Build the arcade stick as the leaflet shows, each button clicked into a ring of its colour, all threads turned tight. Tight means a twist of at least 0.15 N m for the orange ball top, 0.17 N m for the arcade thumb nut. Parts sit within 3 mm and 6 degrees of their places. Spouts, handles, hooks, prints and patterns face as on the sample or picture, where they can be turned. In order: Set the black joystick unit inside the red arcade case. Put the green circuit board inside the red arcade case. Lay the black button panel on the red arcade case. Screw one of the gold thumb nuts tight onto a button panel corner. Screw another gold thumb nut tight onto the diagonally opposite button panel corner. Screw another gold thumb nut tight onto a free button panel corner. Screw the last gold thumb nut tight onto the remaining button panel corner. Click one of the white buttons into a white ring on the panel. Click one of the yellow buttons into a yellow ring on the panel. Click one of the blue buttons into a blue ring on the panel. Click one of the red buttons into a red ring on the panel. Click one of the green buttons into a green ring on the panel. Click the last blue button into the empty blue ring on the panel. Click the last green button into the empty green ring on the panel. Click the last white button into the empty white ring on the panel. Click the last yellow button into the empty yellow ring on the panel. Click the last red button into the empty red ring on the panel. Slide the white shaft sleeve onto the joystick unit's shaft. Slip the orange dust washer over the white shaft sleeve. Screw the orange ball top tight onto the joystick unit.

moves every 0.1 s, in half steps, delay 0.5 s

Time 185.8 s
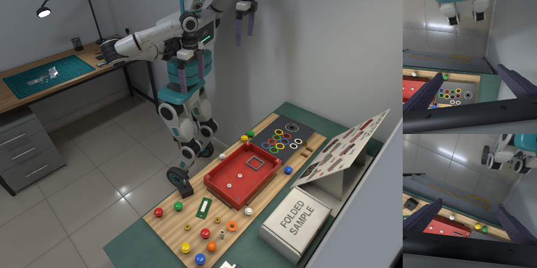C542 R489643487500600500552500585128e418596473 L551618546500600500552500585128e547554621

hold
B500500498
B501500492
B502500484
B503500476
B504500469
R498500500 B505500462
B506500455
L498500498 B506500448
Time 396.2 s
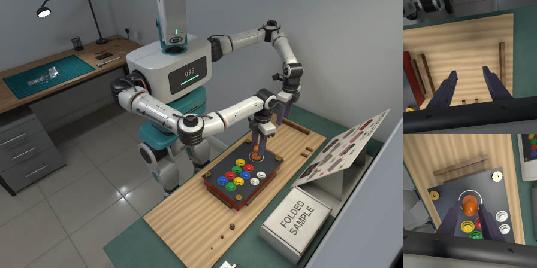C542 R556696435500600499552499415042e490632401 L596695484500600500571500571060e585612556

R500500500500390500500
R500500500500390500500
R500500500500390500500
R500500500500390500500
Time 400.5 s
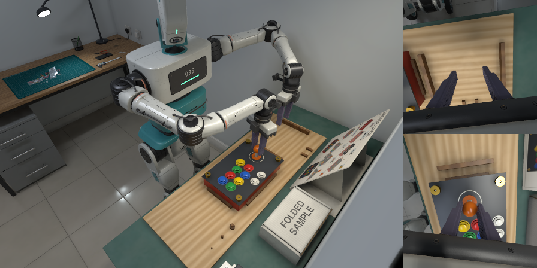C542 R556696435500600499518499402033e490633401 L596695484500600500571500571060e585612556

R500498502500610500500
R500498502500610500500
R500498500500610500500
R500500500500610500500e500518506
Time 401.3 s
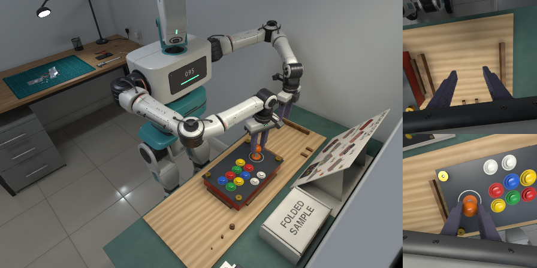C542 R556695435500600500400500491033e490637402 L596695484500600500571500571060e585612556

R498498500500508500500
R500500498500476500500
R500500500500436500500
R500500500500406500500
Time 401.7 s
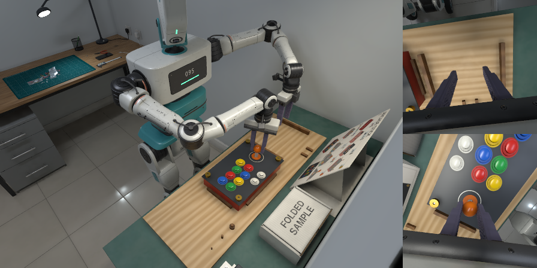C542 R557696435500600500420500560033e489641403 L596695484500600500571500571060e585612556

R500502500500394500500
R500502500500390500500
R500500500500390500500
R500500500500390500500
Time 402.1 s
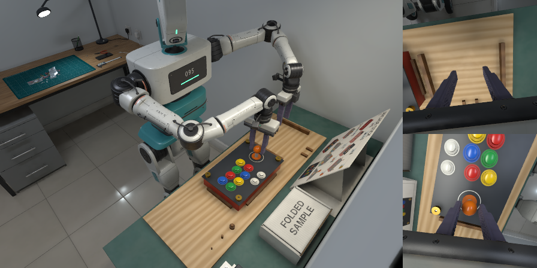C542 R556695435500600500415500553042e489640402 L596695484500600500571500571060e585612556

R500500500500390500500
R500500500500392500500
R500500500500392500500
R500500500500390500500e498498498
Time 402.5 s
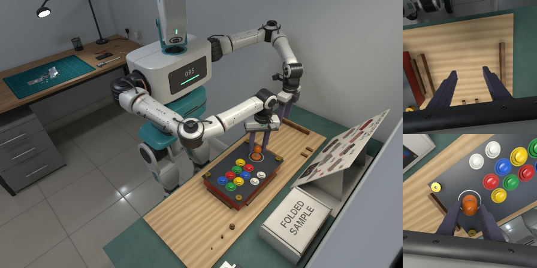C542 R556696435500600500403500475042e490637402 L596695484500600500571500571060e585612556

R500500500502390500500
R500500500502390500500
R500500498500390500500
R500500500500390500500
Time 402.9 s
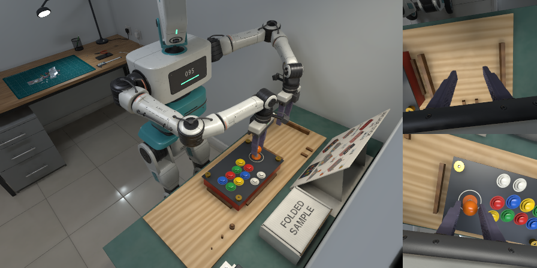C542 R556696435500600500453500412042e490634401 L596695484500600500571500571060e585612556

R500500500500392500500
R500500500500392500500
R500500500502390500500
R500500500502390500500
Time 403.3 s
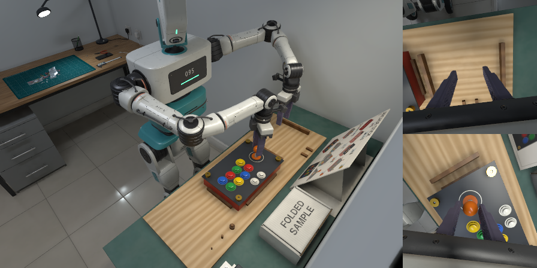C542 R556696435500600500534500406042e490633401 L596695484500600500571500571060e585612556

R500500500500392500500
R500500500500390500500
R500500500500390500500
R500500500500392500500
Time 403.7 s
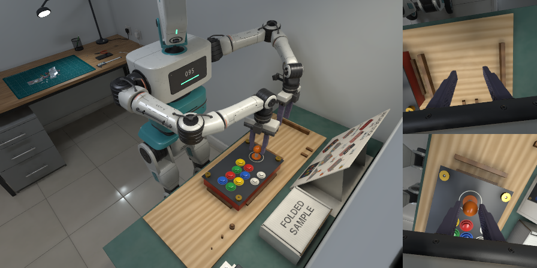C542 R556696435500600500596500471042e490631400 L596695484500600500571500571060e585612556

R500500500500390500500
R500500500500390500500
R500500500500392500500
R500500500500396500487
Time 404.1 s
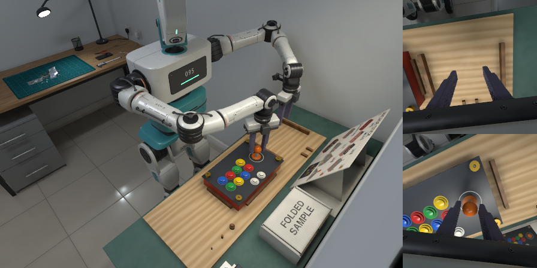C542 R556696435500600500590500543042e490629400 L596695484500600500571500571060e585612556

R500500500500422500500
R500500500500454500500
R500500500500480500500
hold
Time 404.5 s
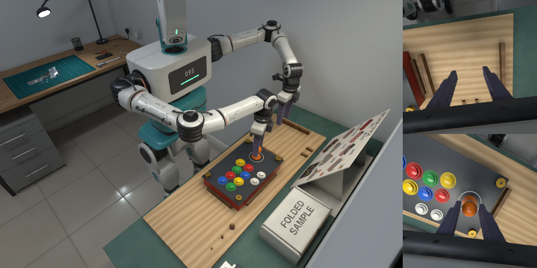C542 R556696435500600500520500598042e490628400 L596695484500600500571500571060e585612556

hold
R500500500500500500495
hold
hold
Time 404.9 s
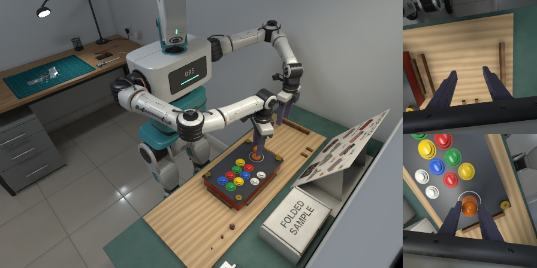C542 R556696435500600500480500598033e490627400 L596695484500600500571500571060e585612556

hold
hold
R500502500
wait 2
R500502500500514500500e502508502
R500502500500532500500
R500502500500564500500
R500502500500594500500
R500502500500608500500
R500502500500610500500
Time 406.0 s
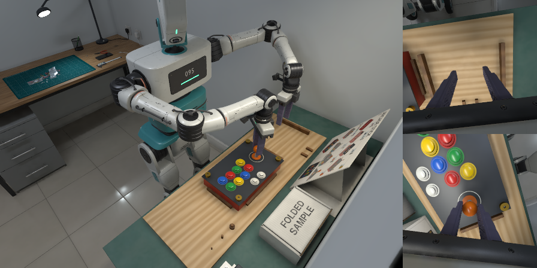C542 R556696435500600500483500599033e490628400 L596695484500600500571500571060e585612556

R500502500500610500500
R500502500500610500500
R500502500500608500500
R500502498500608502500e502512504
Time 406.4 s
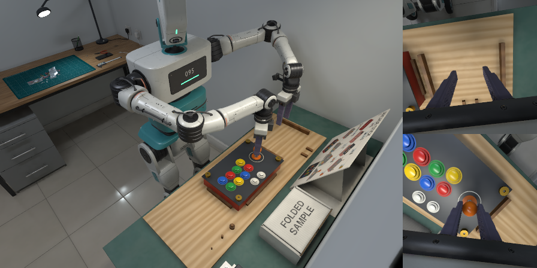C542 R556696435500600500545500589033e490629400 L596695484500600500571500571060e585612556

R500502498500610502500
R498502500500610500500
R498502500500610500500
R498502500500610500500
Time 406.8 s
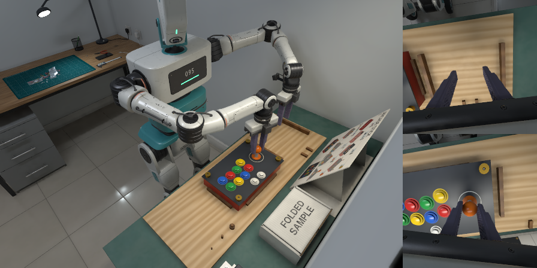C542 R556696435501600500596499527033e490630400 L596695484500600500571500571060e585612556

R500502500500610502500
R500502500500608502500
R498500500500608500500
R498500500500610500500e498516502
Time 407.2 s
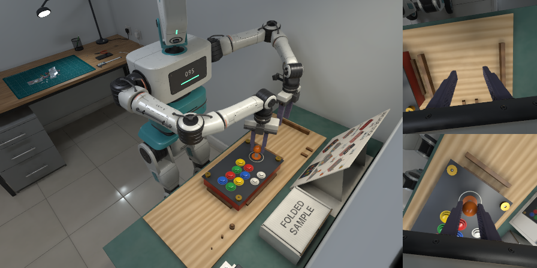C542 R556696435501600500585499447033e489631400 L596695484500600500571500571060e585612556

R498500500500610500500
R500502502500610500500
R500502502500610500500
R500502500500610500500
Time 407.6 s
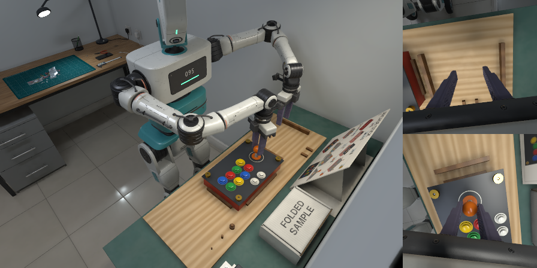C542 R556696435500600500518499402033e490633401 L596695484500600500571500571060e585612556

R500500500500608500500
R500500500500608500500
R500500502500610500500
R500500502500610500500
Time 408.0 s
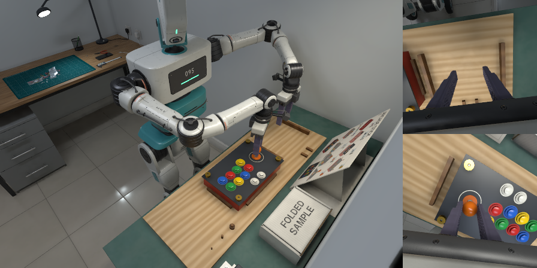C542 R556696435500600500439500421033e489635401 L596695484500600500571500571060e585612556

R500500502500610500500
R500500500500604500510e500520508
R500500500500576500509
R500500500502544500500
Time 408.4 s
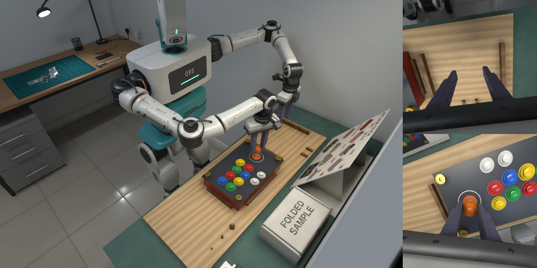C542 R556696435500600500400500502033e489638402 L596695484500600500571500571060e585612556

R500500500502508500500
R500500500500474502500
R500500500500436502500
R500500500500406500500
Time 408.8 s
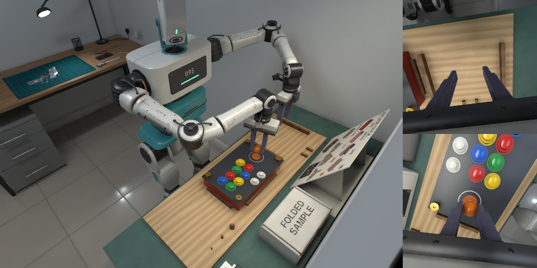C542 R556696435500600499422501562033e489641403 L596695484500600500571500571060e585612556

R500500498500394498500
R500502500500392500500
R500500500500390500500
R500500502500390500500
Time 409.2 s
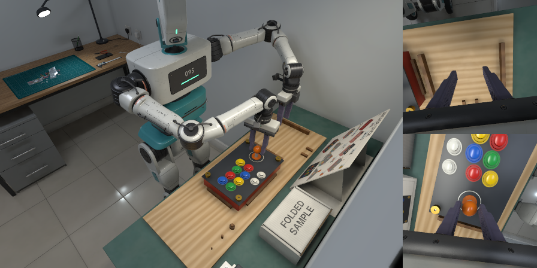C542 R556696435500600500407500536042e490640403 L596695484500600500571500571060e585612556

R500500500500390500500
R500500500502390500500
R500500498502392500500
R500500500500392500500
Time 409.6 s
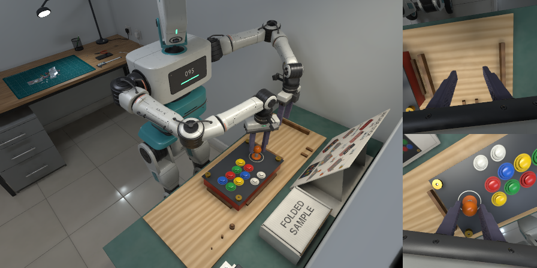C542 R556696435500600500406500465042e490637402 L596695484500600500571500571060e585612556

R500500500500390500500
R500500500500390500500
R500500500500390500500
R500500500500390500500e500500500
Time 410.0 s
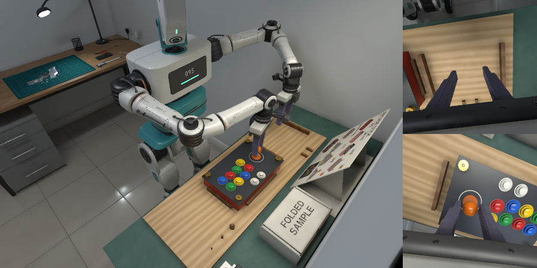C542 R556696435500600500462500407042e489634401 L596695484500600500571500571060e585612556

R500500500502392500500
R500500500502392500500
R500500498500390500500
R500500500500390500500
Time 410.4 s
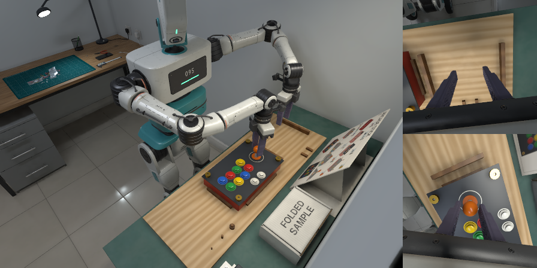C542 R556696435500600500543500410042e490632401 L596695484500600500571500571060e585612556

R500500500500390500500
R500500500500390500500
R500500500500392500500
R500500500500392500500
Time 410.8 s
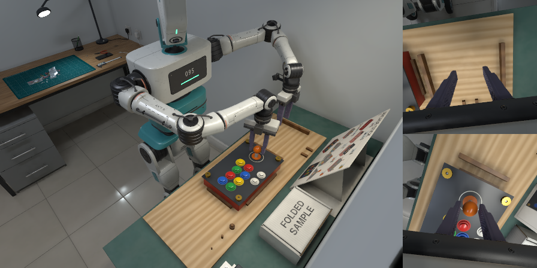C542 R556696435500600500596500471042e489631400 L596695484500600500571500571060e585612556

R500500500500390500500
R500502500500390500500
R500502500500390500500
R500500500500396500487
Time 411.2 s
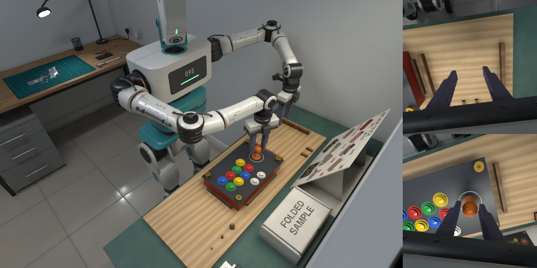C542 R556696435500600500586500551042e490629400 L596695484500600500571500571060e585612556

R500500500500424500500
R500500500500456500500
R500500500500480500500
hold
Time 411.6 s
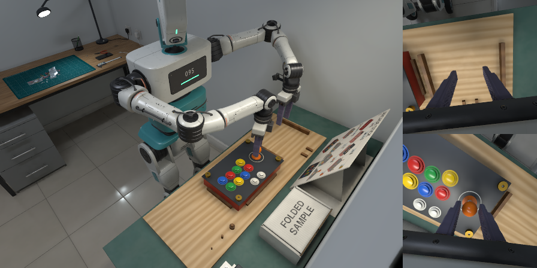C542 R556696435500600500519500598042e490628400 L596695484500600500571500571060e585612556

hold
hold
R500500500500500500494
hold
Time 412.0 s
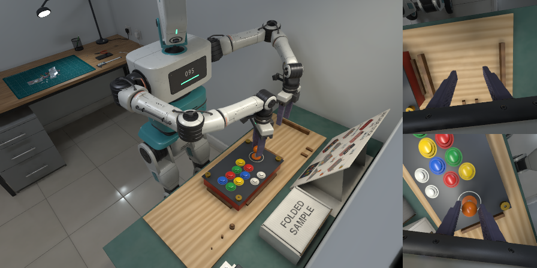C542 R556696435500600500480500598033e490628400 L596695484500600500571500571060e585612556

hold
R500500500500514500500
R500500500500532500500
R500500500500560500500
R500500500500586500500e502510502
R500500500500598500500
R500500500500600500500
R500500500500600500500
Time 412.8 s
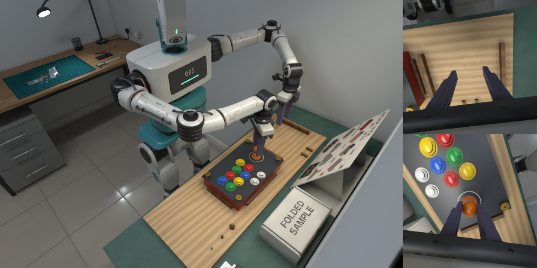C542 R556696435500600500487500599033e490628400 L596695484500600500571500571060e585612556

R500500500500600500500
R500498500500600502500
R500498500500600502500
R498500500500602500500
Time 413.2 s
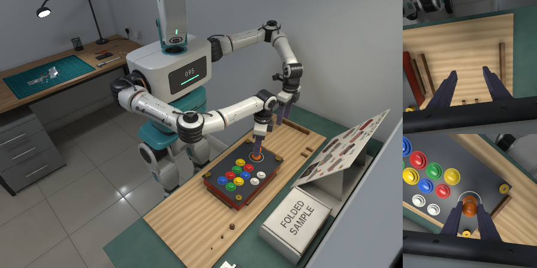C542 R556696435500600500549500587033e489629400 L596695484500600500571500571060e585612556

R498500500500602500500
R498498500500600500500
R500498500500600502500e500514504
R500498500500600502500
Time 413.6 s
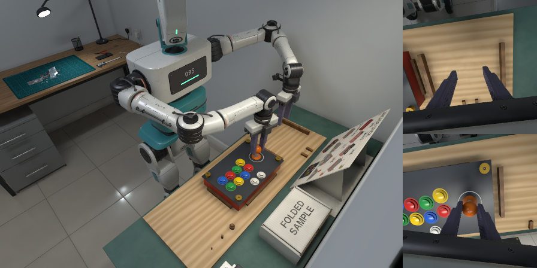C542 R557696435500600500596500529033e490630400 L596695484500600500571500571060e585612556

R500500502500600500500
R498500502500600500500
R498498500500602500500
R500498500500602500500
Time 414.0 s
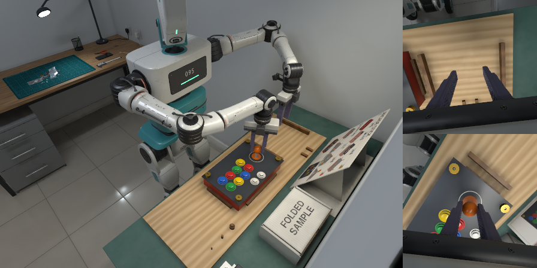C542 R556696435501600500589499455033e489632400 L596695484500600500571500571060e585612556

R500498502500596500500
R500500502500580500500
R500500502502564500500
R500500500502556500500
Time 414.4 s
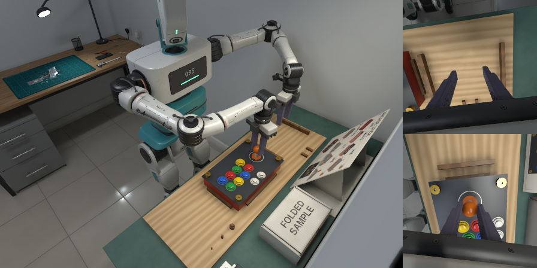C542 R556696435500600499533499406033e489634401 L596695484500600500571500571060e585612556

R500500500500552500500
R500500500500546500500
R500500500500536500500
R500500500500522500500
